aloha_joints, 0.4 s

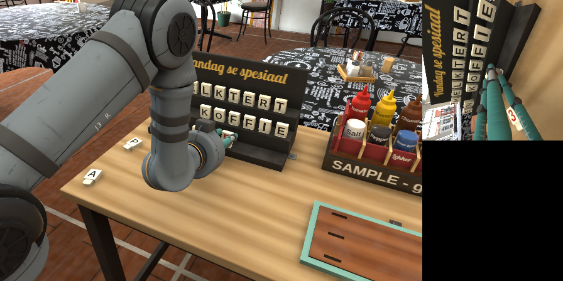R joints -9 18 60 129 17 -91 58, 750 -10 56, 92 2 -38, -18 -85 -49, 35. Torso joints 713. Base. Camera 153 -252 511, 74 35 -58, 43 -90 1
[-0.160, 0.320, 1.044, 2.251, 0.293, -1.587, 1.004, 0.28, 0.713, 0.000, 0.000, 0.000]

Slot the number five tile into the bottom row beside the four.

[-0.113, 0.246, 0.929, 2.241, 0.187, -1.264, 0.909, 0.20, 0.712, 0.000, 0.000, 0.000]
